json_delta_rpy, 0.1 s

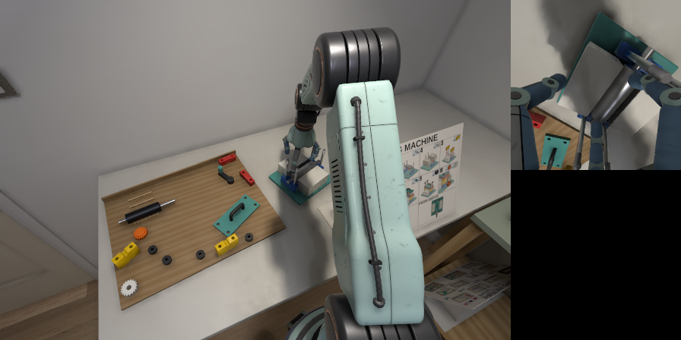R 428 -350 84, 2 0 -100, -100 0 -2, 88, tips 0 -50 147, 45 27 147, -46 28 147. Base. Head -39 48. Camera 34 160 721, 52 -42 -74, -63 -78 0

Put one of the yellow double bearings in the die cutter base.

{"arm": {"grip": 0.59}}
